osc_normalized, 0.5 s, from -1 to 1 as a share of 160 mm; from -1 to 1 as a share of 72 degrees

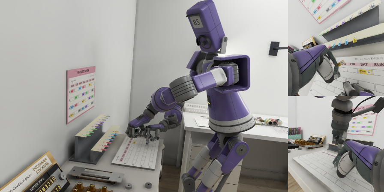R 403 135 40, 35 60 -72, 87 9 49, 0, tips 21 44 80, 18 48 125, 6 43 74, -10 40 66. L 478 151 65, 5 5 -100, -92 -40 -6, 1, tips 18 -34 106, 19 -56 108, 7 -44 69, -10 -41 61. Base. Camera 520 1203 519, -7 -98 -21, -100 6 8

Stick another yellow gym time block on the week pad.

[0.001, 0.000, -0.006, 0.000, 0.000, 0.000, 1.00, 0.000, 0.000, 0.000, 0.000, 0.000, 0.000, 0.000, 0.000, 0.000, 0.000, 0.000, 0.000, -0.310, 0.173, -0.240, 0.013, 0.005, -0.406, 1.00, 0.000, 0.000, 0.000, 0.000, 0.000, 0.000, 0.000, 0.000, 0.000, 0.000, 0.000, 0.000, 0.000, 0.000, 0.000]
